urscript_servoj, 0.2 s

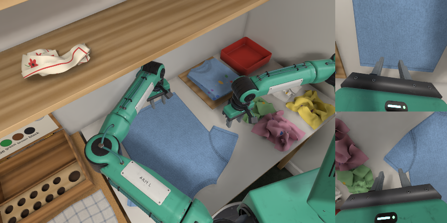R joints 97 21 -89 111 97 -91 79, 473 -6 106, 0 0 -100, -19 98 0, 42. L joints 100 40 -99 82 98 -89 53, 679 267 98, -1 0 -100, -20 98 0, 42. Torso joints 477. Base. Camera 35 359 938, 57 -12 -81, -29 -96 -7
servoj([1.6865, 0.3739, -1.5455, 1.9371, 1.6916, -1.5898, 1.3735]) # right
rq_move(157) # right
servoj([1.7487, 0.7024, -1.7256, 1.4303, 1.7097, -1.5552, 0.9169]) # left
rq_move(157) # left
set_torso([0.477])
set_base([0.000, 0.000, 0.0000])

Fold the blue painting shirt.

servoj([1.6645, 0.3770, -1.5607, 1.9429, 1.6653, -1.5762, 1.3481]) # right
rq_move(166) # right
servoj([1.7241, 0.5901, -1.7210, 1.3032, 1.7028, -1.5451, 0.9288]) # left
rq_move(166) # left
set_base([0.000, 0.000, -0.0001])
